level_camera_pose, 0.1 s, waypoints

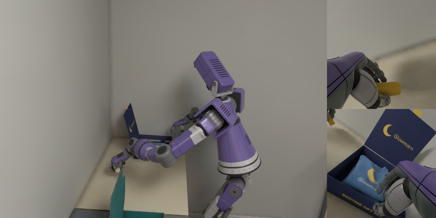R 132 863 1934, -13 99 0, -99 -13 9, 19, tips 15 30 124, 21 64 125, 4 64 125, -13 64 122. L -249 946 1563, -4 99 16, 98 1 22, 26, tips 15 -27 124, 24 -68 125, 6 -68 125, -11 -43 55. Base. Camera 1008, 1 32 95, 100 -4 0
R533716733487599500401487509019t500500500i500500500m500500500r500500500 L438737641496599516598501522026t500500500i500500500m500500500r500500500 B500500500

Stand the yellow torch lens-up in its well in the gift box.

R533716734488599500401488509019m500499500r500499500 L439737642497599511598501519013t501491498i500504499m500505499
